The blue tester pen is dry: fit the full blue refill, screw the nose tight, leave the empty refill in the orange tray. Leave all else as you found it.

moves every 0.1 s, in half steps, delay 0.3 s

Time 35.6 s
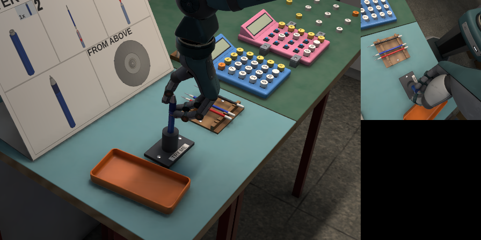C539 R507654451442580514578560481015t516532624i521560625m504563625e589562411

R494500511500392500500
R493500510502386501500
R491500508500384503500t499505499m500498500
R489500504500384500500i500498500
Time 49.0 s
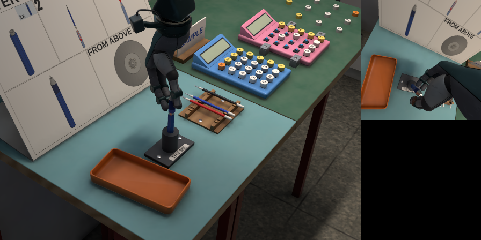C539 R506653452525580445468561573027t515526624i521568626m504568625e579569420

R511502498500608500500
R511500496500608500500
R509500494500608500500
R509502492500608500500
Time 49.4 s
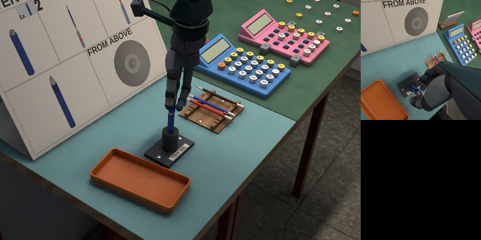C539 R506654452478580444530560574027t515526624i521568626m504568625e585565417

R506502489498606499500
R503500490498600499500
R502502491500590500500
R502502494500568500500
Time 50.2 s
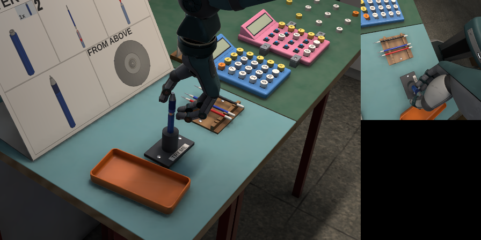C539 R507654452441580512578560485027t515526624i521568626m504568625e589562411

R500500500
Rt500504500i500496500m500496500
Rt500505500i500494500m500495500
Rt500505500i500494500m500495500
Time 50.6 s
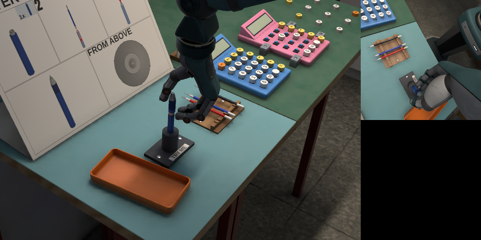C539 R507654452442580516577560478027t515526624i521568626m504568625e589562411

Rt500505500i500494500m500495500
Rt500505500i500494500m500495500
Rt500499500i500494500m500499500
Rt500503499i500498499m500498499
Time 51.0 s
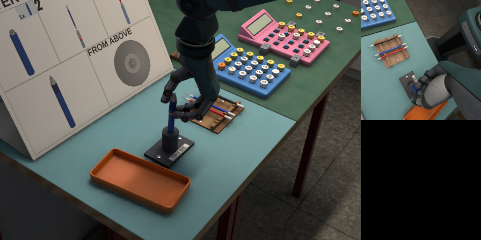C539 R507654451442580516577560478017t515530625i521562626m504563625e589562411

Rt501508497i499496498m500497498
R500500500500498500500i499497498
R500500503500484500500t501506499i500498499m500498499
R502500504500466500500t500504499i500497499
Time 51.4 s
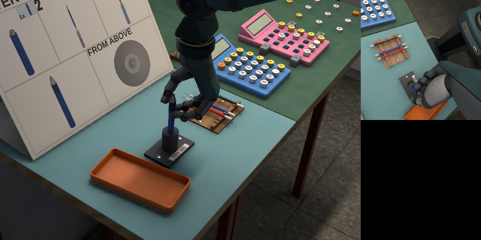C539 R507654451442580516577560478015t515530625i521559626m504562626e589562411

R501498506500440500500
R498498509500416500500t500505499m501497499
R497500510500400500500
R494500511500390503500t499506498i500496498
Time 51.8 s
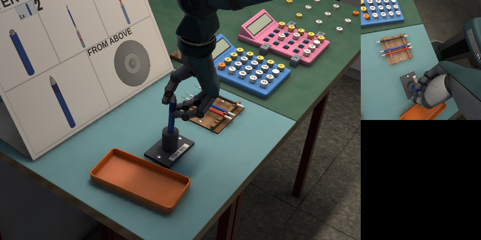C539 R507654452441580506580560492013t516532624i521559625m504561626e589562412

R493498510500384503500m500497498
R492498507500384500500
R490500503500384500500t497505499i499498500m500496498
R490498503500384503500
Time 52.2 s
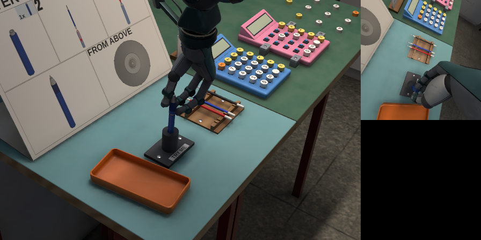C539 R506654452453580463564560549011t517533624i521557625m504561626e588563414

R490498500500384503500
R492500497500384500500
R492500494500384500500t494503499m501495498
R493498492500384500500
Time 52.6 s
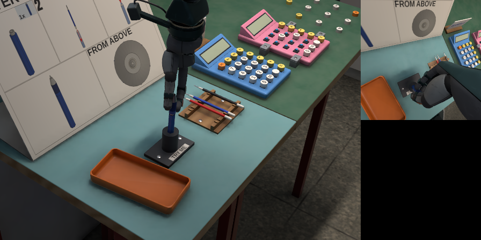C539 R505654452497580440505560580010t519535624i521557625m504562626e583566418

R496496492500390500500
R499494492500400500500t497503499i500497499m500497499
R500490493500410503500
R502488494500420503500
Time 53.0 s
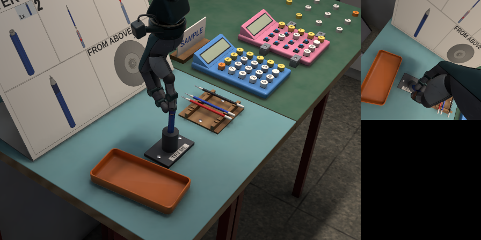C539 R505654451543579457444561556008t519536623i521557625m504562626e577570420

R502486497506452512500
R503486500513488525500t496502500i500497499m500494498
R504490501516510535500
R506490502514518538500
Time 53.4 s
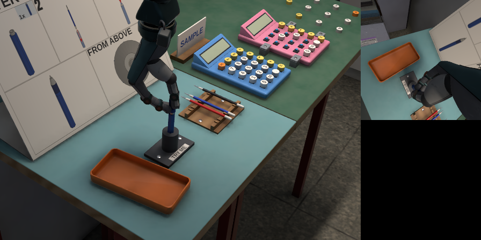C539 R505653451559581491421559513006t519538623i521556624m504563627e575571419

R506492502513522540500t498504499i500498500
R507492500511522541500i500497500
R507492500511520541500t498504498
R508494499510518540500t498505499
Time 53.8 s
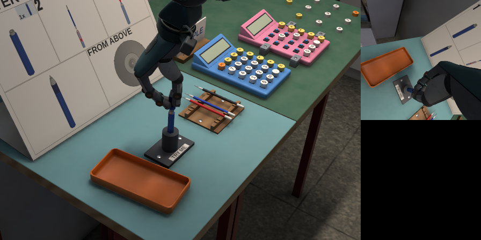C539 R505652451537593497410537524004t518538623i521555624m504560626e586563413

R508494499509518542500
R508496499507516540500t499504499
R507490498505512529500t499504499i499497499m500496499
R503486500502506514500
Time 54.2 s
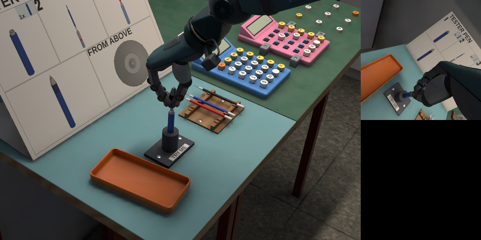C539 R506651451509600502408507538002t518539623i521553625m504559626e599558407

R502488501t499501500i500499500
R500494500499502502500t499502499
R500498500
R500500500500500500500t499503499
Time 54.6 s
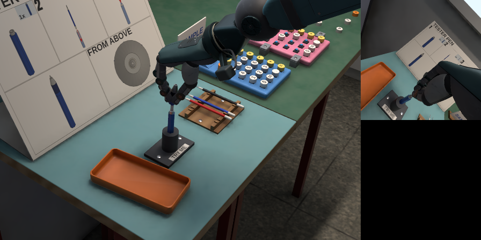C539 R506649450491599505411490545001t518540623i520552624m503559626e607556404

hold
hold
R500478500500500497500
R500452500498500496500
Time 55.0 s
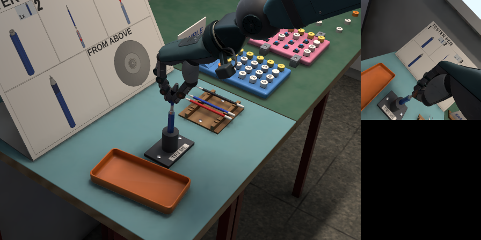C539 R506648450491599505411490545001t518539623i521552625m503559626e607556403

R501434498498500496500t499502500m501498500
R508432499498500493500
R535452504496504492500
R563480510496510492500m500496499
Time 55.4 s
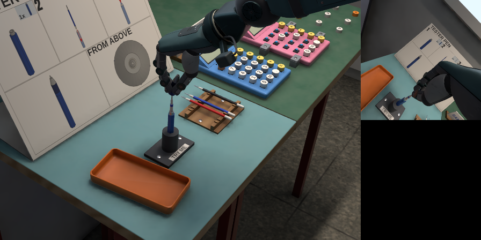C539 R506642450493600504411492545001t518539623i521552625m503559626e609556403

R583508513496514492500t500503499i500499500
R589530515496514492500t500504498i500498499m500496498
R576554515498512493500t500505498
R558574514498510496500t500506498i500497499m500496498
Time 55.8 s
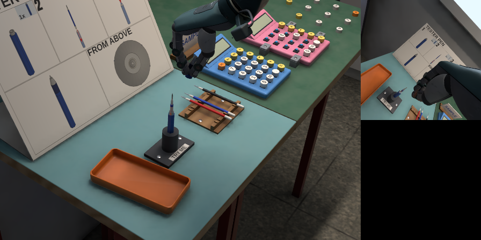C539 R515634451497600501413497549002t518539624i521552625m504559627e616555399

R533594510498506496500t500504499i500499500
R515604506t499503500
R505608504
R502602501t499503499
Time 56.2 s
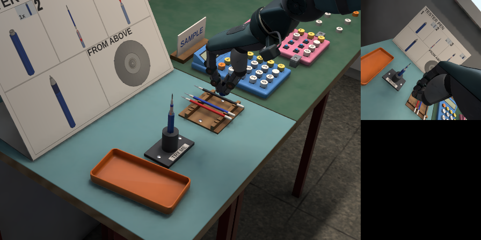C539 R530646453501600499417501556000t519540623i521551624m504559627e622555396

R502580501t499505498i499498500
R502556501t499506498
R503536500t499504499
R501524498t499503499i500499499
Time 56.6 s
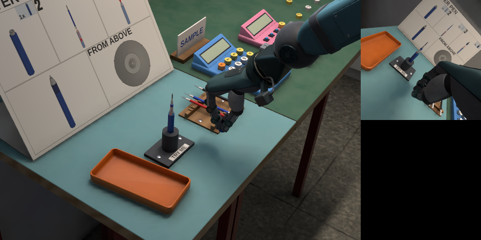C539 R531668453502600499417503556000t519540624i521551624m503558627e611556403

R500518500
R499516502
R500510500
hold
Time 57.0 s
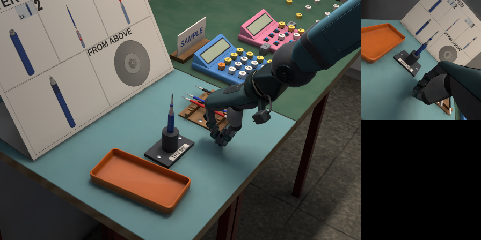C539 R531676453502600499417502556000t519540624i521551625m503558627e605557407

hold
hold
Rt499502499m500497499
Rt500501500m500499500
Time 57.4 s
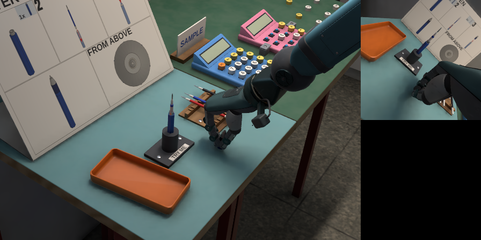C539 R531677453502600499417502556000t519540624i521551624m503558627e603557408

Rt500499500i500501500m500501500
Rt500497500i500504500m500503500
Rt500495500i500506500m500505499
Rt498487501i500515501m501511499
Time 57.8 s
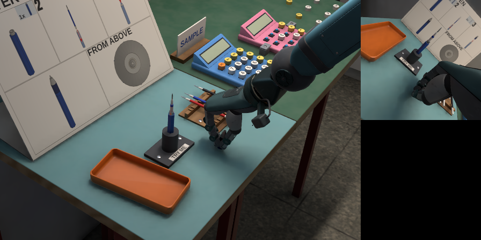C539 R531677453502600499417502556000t519540624i521551624m503559627e603557408

Rt498489501m501507499
Rt497492500
hold
Rm500499500
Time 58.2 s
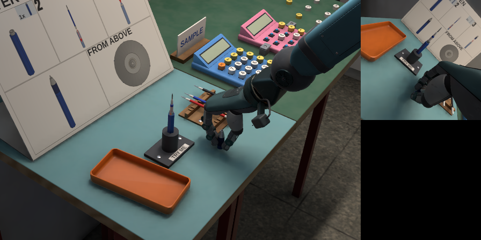C539 R531677453502600499417502556017t518532624i521561625m504566626e603557408

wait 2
R500498500
R500482500
R499464502
R499448502498500499500
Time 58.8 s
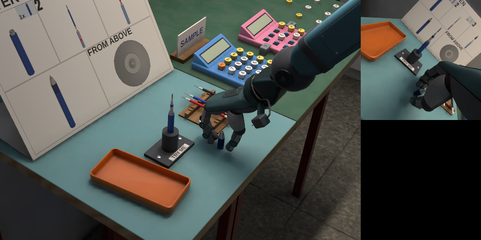C539 R531677453502600499417502556025t515527624i521567625m504567626e603557408

R499440502
R500446500
R500458500498500499500
R500478500
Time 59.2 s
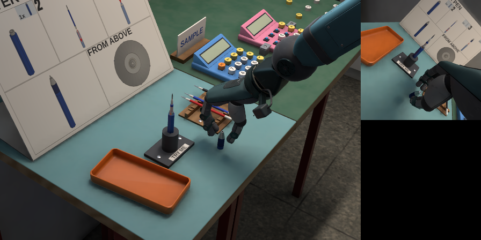C539 R531671454502600499418502557026t515527624i521567625m504567626e608556405

R500492500
hold
hold
Rt499499501i500502501m500499499
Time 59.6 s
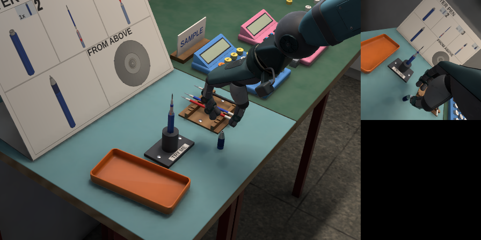C539 R531662454503600498418504557026t515527624i521567625m504567626e613555402

Rt499491502i499512502m500492494
Rt499477502i497525502m501481478
Rt500468499i495533498m501479463
Rt501470497i496527496m501487460
Rm501495471
hold
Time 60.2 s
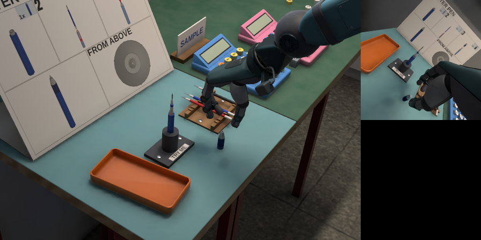C539 R531662454503600498418504557036t514518626i520579628m505558618e613555401

hold
Ri499500500m500499498
Rt500503501i499494502
R497494500498506503500t500511501i500483502
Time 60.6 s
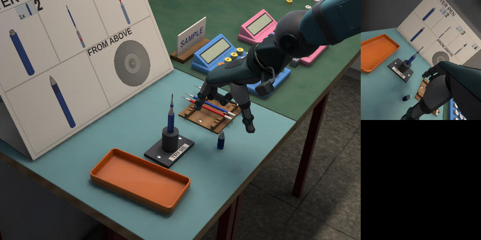C539 R531662454503600498418504557071t515489623i516605624m506544576e613555401

R494488501496514509500i500489501
R493484502493518512500t500513500i500489499
R493484502492518514500t500511500i500491499
R492484501492518514500t500512500i500488500
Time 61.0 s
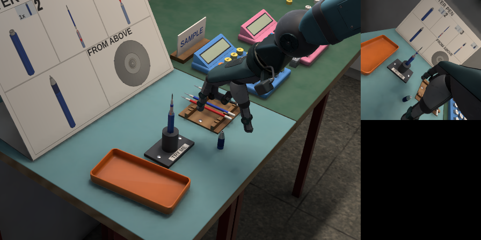C539 R530661454501600497419503559059t515495625i515594626m506543574e613555401

R493484500492518514500t500513500i500487500
R493484502492518514500t500511500i500488500
R493486502492516514500t500510500i500488500
R492486501492516514500t500509500i500488500
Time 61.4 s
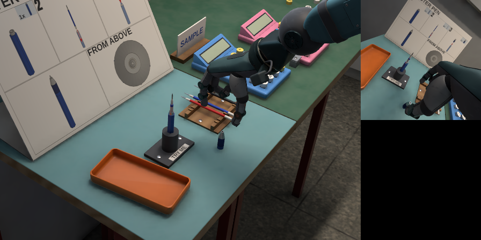C539 R528658454490599492428499569039t515509625i515582625m506543574e615555400

R493486500492516514500t500509500i500489500
R492486501492516514500t500510500i500495500
R492486501491516516500t500505500
R489488502491516516500t500507498i501491498m500500499
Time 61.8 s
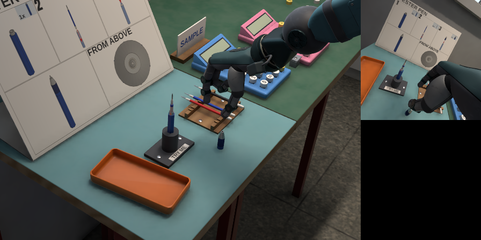C539 R526654454479597488438496578019t515521625i515567625m506543574e617555399

R487488500491516516500t500503500i500499500m500501500
R486490499491514516500t500509497i501491497m500500499
R484490501491514516500t499499501i499503501m500500501
R483492500491514516500t500504499i500496499m500500499
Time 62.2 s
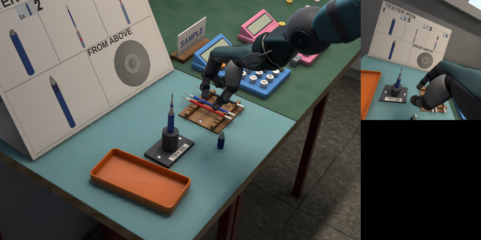C539 R523651454467593485448495585007t516530624i516560625m506543574e618555398

R480492500491514516500t501511497i502489497m500500497
R480494500491512516500t500501500i500499500m500500501
R480496500491512516500t500497502i499506502
R480498500489512514500m500500502
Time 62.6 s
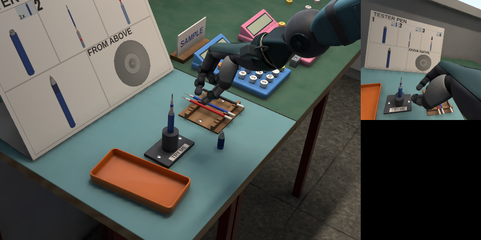C539 R519649454455587483458496591003t515533623i516558624m506543573e618555398

R480502497490510513500t500496501i499506501
R480504497493506510500
R482508497495502506500
R485510496
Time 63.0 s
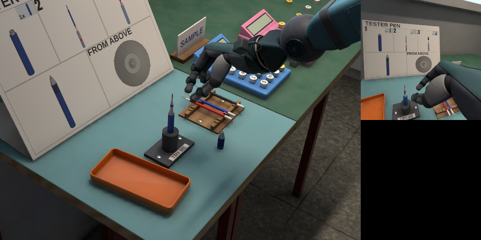C539 R515648454444581481466499594004t515533625i516560625m506543574e616555399

R488512496499500504500
R490512497
R490514497500498500500
R490514497
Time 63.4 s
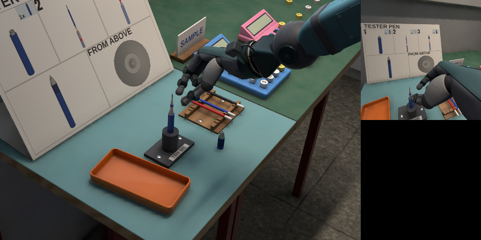C539 R511650453440578480468500595006t515532624i516561625m506544574e613555401

R490514497500498500500
R489512494
R489512494500498500500
R492510497
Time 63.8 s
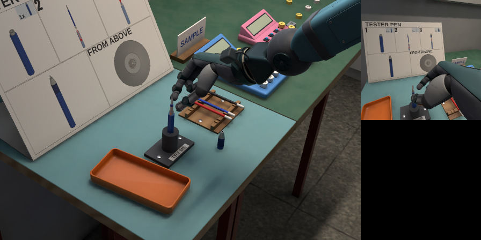C539 R509653452440577479467500594006t515532624i516562625m506544574e609556403

hold
hold
Rt500503500i500498500
Rt500505500i500496500
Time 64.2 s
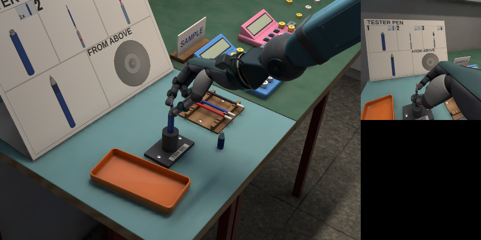C539 R507655452440577478466500594006t515532624i516562625m506544574e606556405

hold
Rt500504500i501496500
Rt500504500i501496500
Rt500504500i501496500
Rt500502500i500497500
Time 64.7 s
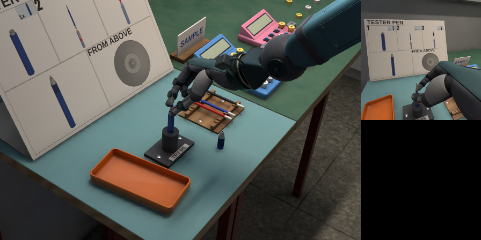C539 R507655452440577478466500594001t515535624i516559625m506543574e606556405

Rt500503499i500497499m500500499
Rt500506498i500494498m500500497
R500490500
R500476500t500507498i501493498m500500497
R500454500m500500497
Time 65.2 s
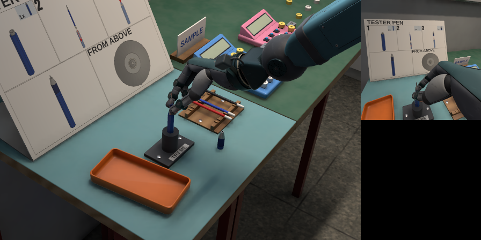C539 R507655452440577478466500594000t516538625i516556626m506543574e606556405

R500436500m500500497
R500422500t501507498m500500497
R500418500
R500416500m500500497
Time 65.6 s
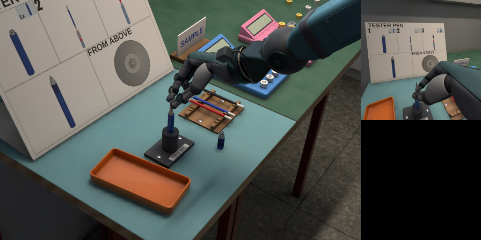C539 R507650452440577478466500594000t515538624i516555626m506544570e610556403

R498420499501498498500
R496440492510488493500
R492464484518478486500m500501498
R491488476527468481500
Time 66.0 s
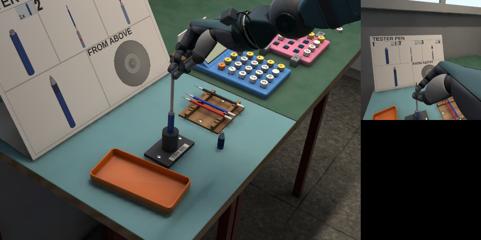C539 R507633452440577478466500594000t515539624i516555626m506544567e619555397

R490502470534458478500
R488510466538454476500
R488514466537454475500
R488516466535452477500
